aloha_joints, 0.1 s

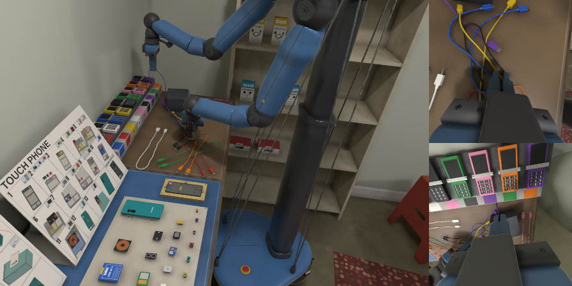R joints 28 32 77 0 -109 -19, 554 -465 199, 0 0 -100, -16 -99 0, 2. L joints -44 9 72 32 -62 -64, 353 -194 24, -7 -58 -81, -99 13 0, 10. Torso joints 830. Base. Camera 429 1074 792, -12 -82 -55, -99 9 8
[-0.771, 0.163, 1.251, 0.555, -1.079, -1.115, 0.11, 0.483, 0.553, 1.347, -0.001, -1.895, -0.325, 0.02, 0.830, 0.000, 0.000, 0.000]

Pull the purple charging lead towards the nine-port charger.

[-0.767, 0.141, 1.354, 0.520, -1.159, -1.060, 0.14, 0.433, 0.507, 1.388, -0.001, -1.890, -0.437, 0.00, 0.831, 0.000, 0.000, 0.000]
